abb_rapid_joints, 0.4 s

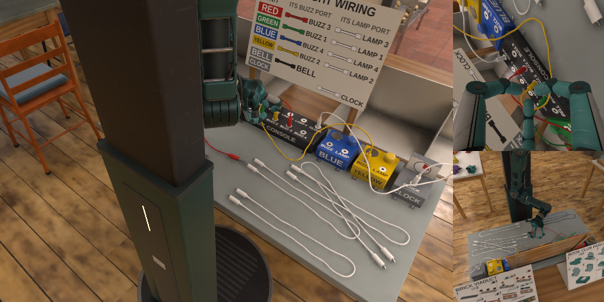R joints -46 -18 98 -71 -102 -48, 339 -11 123, 54 -35 -76, -10 88 -47, 23, tips 0 -20 137, 17 10 136, -17 10 136. Torso joints 808. Base. Camera -417 -411 781, 57 43 -70, 60 -80 1
MoveAbsJ [-45.9,-17.6,97.5,-70.6,-101.9,-48.0], vmax, fine, tool0;
g_MoveTo 23.0;
Set_thumb [0.0,-20.1,136.5];
Set_index [16.8,9.7,136.2];
Set_middle [-17.2,10.0,136.1];
Set_torso [808.4];
Set_base [0.0,0.0,0.0];

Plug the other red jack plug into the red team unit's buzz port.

MoveAbsJ [-50.7,-18.9,98.8,-69.8,-98.7,-61.9], vmax, fine, tool0;
Set_thumb [0.0,-20.8,136.1];
Set_index [16.8,9.8,136.2];
Set_middle [-17.7,9.8,136.1];
Set_base [0.2,0.0,0.0];
